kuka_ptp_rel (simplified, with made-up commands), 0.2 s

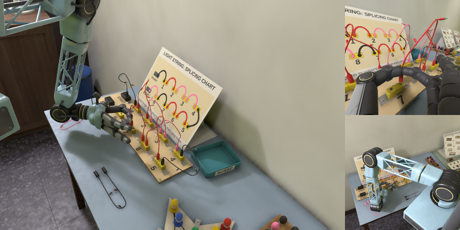R joints -11 88 14 103 75 -104 96, 622 -41 91, 48 -88 -4, -88 -48 0, 0, tips 0 -11 159, 30 94 176, 0 7 161, -30 102 174. Torso joints 711. Base. Camera -15 -559 751, 70 36 -61, 52 -85 9

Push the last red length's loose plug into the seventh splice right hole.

PTP_REL {A1 -1.30, A2 0.45, A3 -1.25, A4 -0.78, A5 0.96, A6 1.40, A7 0.33}
SET_torso({t1 4.2})
